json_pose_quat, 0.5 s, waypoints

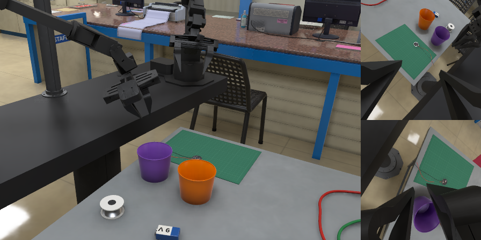R 277 -43 131, 16 35 -92, 64 68 37, 22. L 290 158 209, 33 -53 -78, -78 -62 9, 66. Camera 855 -666 513, -53 73 -43, 80 60 3
{"right": {"position": [0.277, -0.043, 0.131], "rotation": [0.014, 0.352, 0.916, 0.195], "gripper": 0.022}, "left": {"position": [0.290, 0.158, 0.209], "rotation": [0.180, 0.856, -0.397, 0.276], "gripper": 0.066}}

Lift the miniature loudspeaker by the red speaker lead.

{"right": {"position": [0.272, 0.008, 0.070], "rotation": [0.032, 0.237, 0.955, 0.173]}, "left": {"position": [0.290, 0.159, 0.209], "rotation": [0.180, 0.856, -0.398, 0.276]}}
